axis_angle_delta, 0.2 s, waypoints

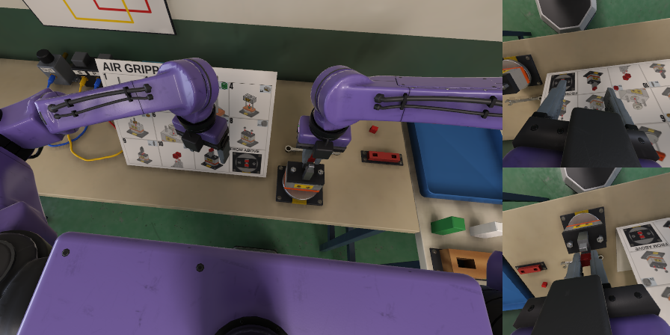R 379 -107 168, 0 0 -100, 1 100 0, 18. L 368 131 174, 0 0 -100, 30 95 0, 70. Base. Head 6 66. Camera 110 6 678, 41 4 -91, 10 -99 0

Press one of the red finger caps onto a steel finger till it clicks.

right position: 0.0 0.0 0.0; gripper: 3.2
left position: 0.0 0.0 0.0
base: 0.0 0.0 0.0
